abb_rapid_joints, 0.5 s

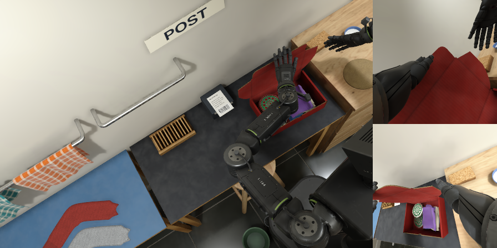R joints 21 95 -51 91 156 -43 19, 430 -418 254, 7 94 -34, 73 -27 -62, 25, tips 47 87 62, 23 121 81, 4 128 85, -15 121 82, -34 104 71. L joints 72 1 -97 86 -1 -45 80, 520 -235 258, 45 -37 -82, -55 60 -57, 26, tips 46 -87 62, 23 -122 78, 4 -130 85, -15 -122 82, -34 -105 69. Torso joints 821. Base. Camera 138 340 1502, 38 -10 -92, -67 -72 -19
T_ROB_R: MoveAbsJ [20.8,94.6,-50.7,91.5,155.7,-43.3,19.4], vmax, fine, tool0;
T_ROB_R: g_MoveTo 24.6;
T_ROB_R: Set_thumb [46.6,87.3,62.5];
T_ROB_R: Set_index [22.8,120.7,81.2];
T_ROB_R: Set_middle [3.8,128.4,85.3];
T_ROB_R: Set_ring [-15.3,121.0,82.4];
T_ROB_R: Set_little [-33.9,103.8,71.1];
T_ROB_L: MoveAbsJ [71.5,0.5,-97.4,86.3,-1.2,-44.5,79.8], vmax, fine, tool0;
T_ROB_L: g_MoveTo 26.0;
T_ROB_L: Set_thumb [46.3,-87.1,62.3];
T_ROB_L: Set_index [23.1,-121.7,78.4];
T_ROB_L: Set_middle [3.9,-129.6,84.9];
T_ROB_L: Set_ring [-15.2,-121.8,81.8];
T_ROB_L: Set_little [-34.1,-105.5,68.7];
Set_torso [821.0];
Set_base [0.0,0.0,0.0];

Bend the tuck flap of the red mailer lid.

T_ROB_R: MoveAbsJ [20.8,94.2,-50.3,91.0,155.1,-43.7,19.9], vmax, fine, tool0;
T_ROB_R: g_MoveTo 25.0;
T_ROB_R: Set_thumb [46.6,87.0,62.4];
T_ROB_R: Set_index [22.4,120.0,82.0];
T_ROB_R: Set_middle [3.8,128.5,85.2];
T_ROB_R: Set_ring [-15.3,121.2,82.2];
T_ROB_R: Set_little [-34.2,104.9,70.3];
T_ROB_L: MoveAbsJ [70.8,-1.0,-97.6,81.2,-0.7,-40.8,79.6], vmax, fine, tool0;
T_ROB_L: g_MoveTo 24.9;
T_ROB_L: Set_thumb [46.0,-87.2,62.5];
T_ROB_L: Set_index [23.2,-119.1,82.4];
T_ROB_L: Set_middle [2.9,-129.6,85.0];
T_ROB_L: Set_ring [-14.4,-122.1,81.6];
T_ROB_L: Set_little [-34.1,-102.5,71.2];
